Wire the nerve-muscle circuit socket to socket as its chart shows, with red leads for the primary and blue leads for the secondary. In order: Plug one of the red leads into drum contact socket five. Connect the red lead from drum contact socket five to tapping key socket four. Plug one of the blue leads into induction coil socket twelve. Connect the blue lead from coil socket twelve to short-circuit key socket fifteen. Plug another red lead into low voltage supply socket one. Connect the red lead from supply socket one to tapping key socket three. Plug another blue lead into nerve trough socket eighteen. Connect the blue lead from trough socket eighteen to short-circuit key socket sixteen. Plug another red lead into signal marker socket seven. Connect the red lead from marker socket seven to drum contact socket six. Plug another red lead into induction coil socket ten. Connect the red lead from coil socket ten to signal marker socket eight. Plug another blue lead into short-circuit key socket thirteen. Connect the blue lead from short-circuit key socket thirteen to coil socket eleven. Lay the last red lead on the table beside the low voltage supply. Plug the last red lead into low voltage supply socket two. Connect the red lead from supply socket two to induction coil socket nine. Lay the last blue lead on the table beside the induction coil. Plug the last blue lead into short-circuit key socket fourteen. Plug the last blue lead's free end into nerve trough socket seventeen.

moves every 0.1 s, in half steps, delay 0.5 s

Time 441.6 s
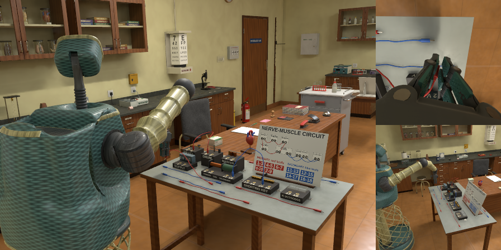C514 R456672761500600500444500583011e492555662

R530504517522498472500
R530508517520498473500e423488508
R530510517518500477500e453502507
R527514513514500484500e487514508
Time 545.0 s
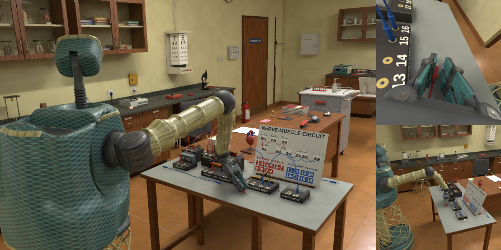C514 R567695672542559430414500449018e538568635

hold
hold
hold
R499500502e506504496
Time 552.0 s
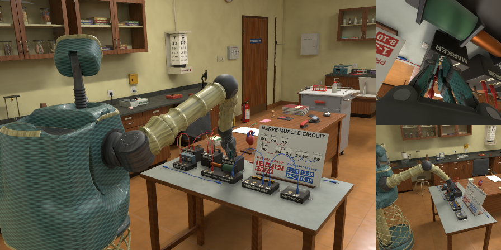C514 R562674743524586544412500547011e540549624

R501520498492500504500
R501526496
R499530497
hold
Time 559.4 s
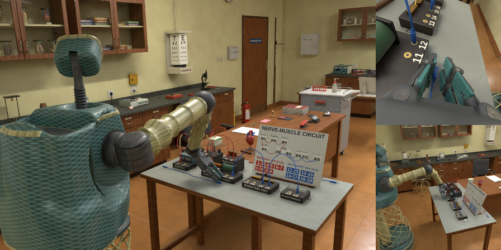C514 R536693705561559447435500424018e517572654

R500504500500500500482
hold
hold
R500504500
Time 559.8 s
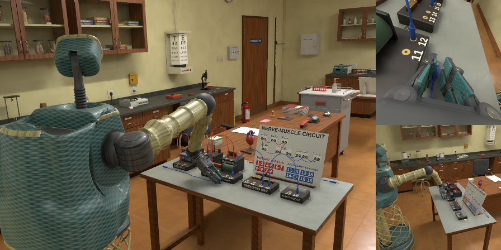C514 R536695705562559447435500424018e517574654

R500500500
R500494500
R499482497502500501500
R494466494504502501500
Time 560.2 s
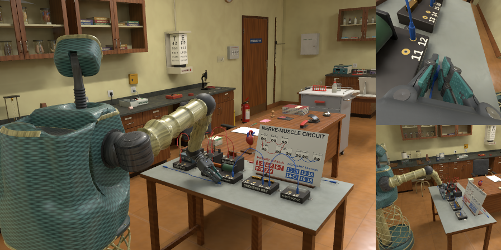C514 R536696705562558447435500424011e517574654

R487456483505506504500e521460475
R481452468508512509500
R478452452512518515500
R477452442517522518500
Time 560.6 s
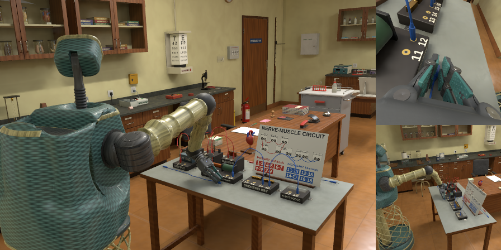C514 R536695705562559447435500424011e517574654

R483450433519524519500e571440414
R495448429520524517500e576442399
R507448429521524518500e578448389
R518448428521526518500e577454378
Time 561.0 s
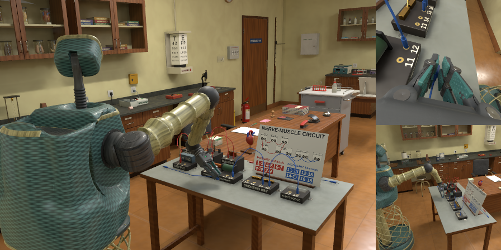C514 R533686700556564448431501428011e521565649

R526448429522526516500e573460371
R530450430523524514500e568468362
R534452429523524514500e563478357
R536452430523524512500e559486349
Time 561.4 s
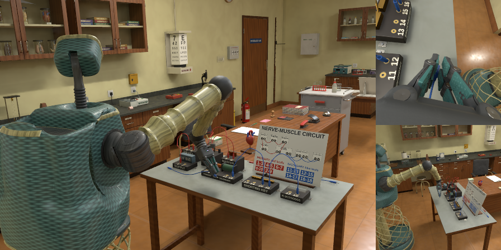C514 R530675685538578451420502440011e534551631

R536452432526524511500
R538456432524524510500
R539458435525524508500
R543458436525524506500e532534338
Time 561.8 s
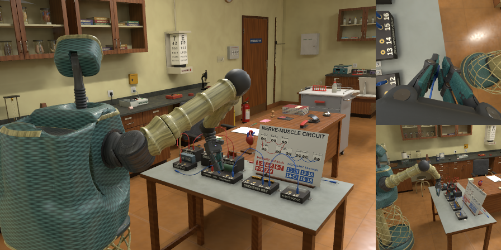C514 R536664670521590461410501456010e550542603

R547460442526524505500e526550342
R552468452526524505500e518560358
R555480474525522502500e513560386
R558494498525522500500e510560421
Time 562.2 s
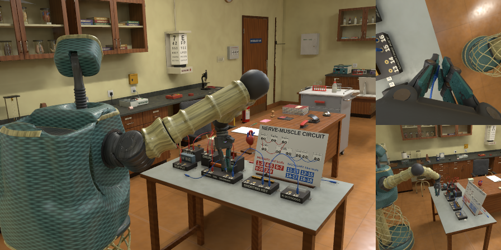C514 R544654655507597477404501473010e561540569

R554510522525524500500e508548456
R545524541528524499500
R536534556528524497500
R527540564529524495500
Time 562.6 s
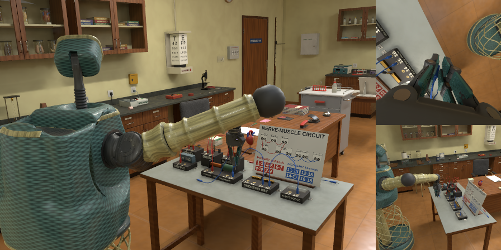C514 R555646643500600497400500492010e567550534

R522542571528524493500e507504530
R517546573528522493500e507504541
R515548575530522491500e506500551
R514546577530524491500e505498561
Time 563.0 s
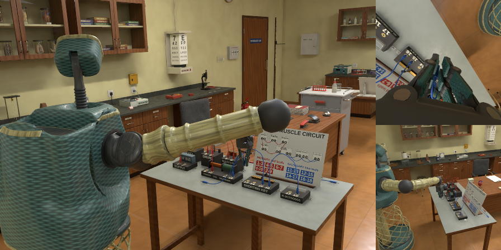C514 R566650649501599517400500509010e569561523

R512544576527522490500e505502565
R511544573525520489500e507516568
R509542562520516490500
R507538549515512492500
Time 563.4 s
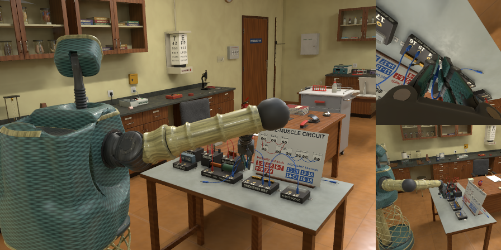C514 R571660664510593535404501527010e570562531

R506528534509506497500
R504516520505502497500
R499506510503500499500
R497502503
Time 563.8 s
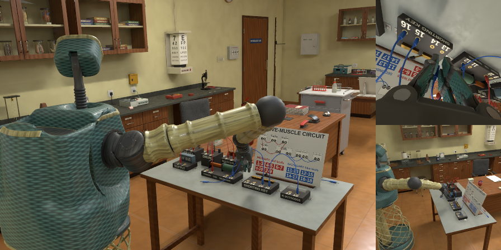C514 R575670680523584548410501543010e571562545

hold
hold
R496510501
R494520500
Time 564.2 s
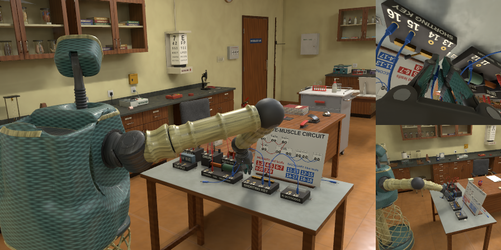C514 R576675686528581552411500547010e572566554

R494532498
R494538498501502498500
R496536501
R497526501
R497518501
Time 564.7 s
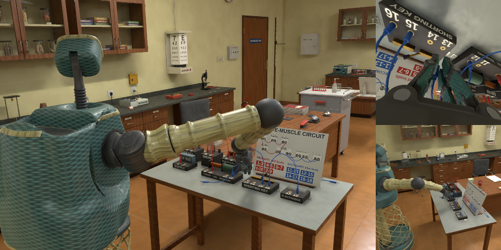C514 R576676686527581552411500546010e572566555

R497514501
R497510501
R500506500498500499500
hold
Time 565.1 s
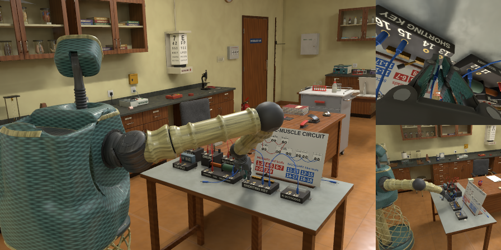C514 R575684686529581552412501547010e573570557

hold
R498502499495500503500
R498502499490500505500
R498502499482500509500
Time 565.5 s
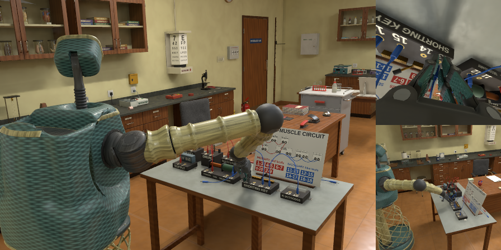C514 R575687686529580552412501547010e573572559

R497502497477500511500
R497502497475500513500
R498502499473500512500
R497502501475500513500
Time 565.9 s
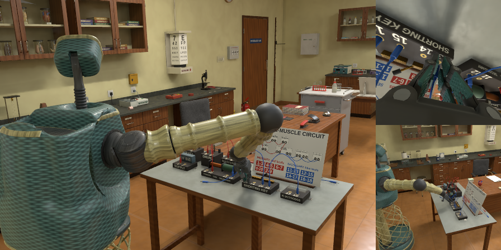C514 R575688686528581551412501547010e573571560

R497506501477500511500
R496514499487500508500
R496524499
R498528499
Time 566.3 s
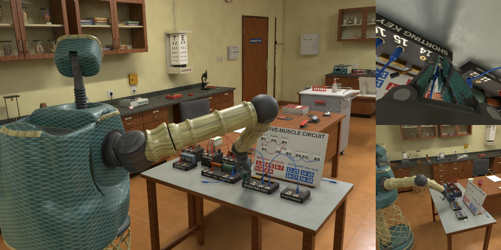C514 R575688686522589539412501547011e570563568

R497524501e503514505
R498524499e503514503
Re502514507
hold
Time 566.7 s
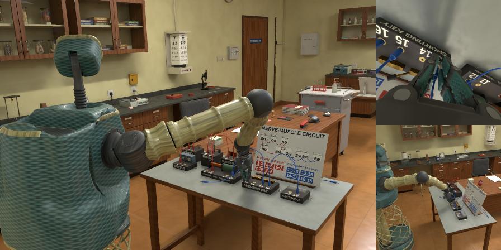C514 R575687687515595526412502547011e568560575

hold
R496510499
R496498499
R496496499
